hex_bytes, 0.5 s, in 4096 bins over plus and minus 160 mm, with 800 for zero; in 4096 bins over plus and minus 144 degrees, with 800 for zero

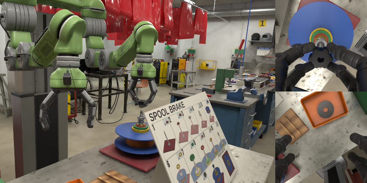R -177 203 586, 3 100 -9, -96 0 -28, 96, tips 18 -56 146, 18 56 147, -18 56 147, -18 -56 146. L 26 192 841, 0 100 0, -98 0 20, 17, tips 19 16 146, 18 -17 146, -18 -17 146, -18 17 146. Base. Camera 1254, 1 18 98, 100 -5 0

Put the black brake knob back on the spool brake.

8057FF8048008008003D98008008008008008008008008008008008007F380A8C8800800800FAF800800800800800800800800800800800800800800800
